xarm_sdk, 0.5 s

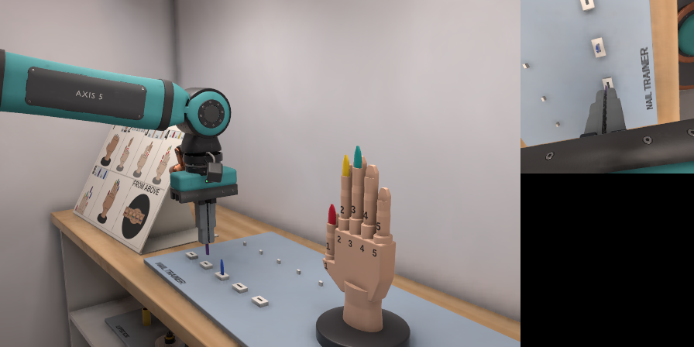R 413 204 73, 0 0 -100, -84 -54 0, 2. Camera 525 -694 363, -1 98 -19, 100 1 -2
arm.set_servo_cartesian([412.5, 203.7, 73.1, -180.0, -0.1, -57.3])
arm.set_gripper_position(15)

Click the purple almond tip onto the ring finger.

arm.set_servo_cartesian([468.1, 133.1, 163.4, -180.0, 0.1, -57.3])
arm.set_gripper_position(0)
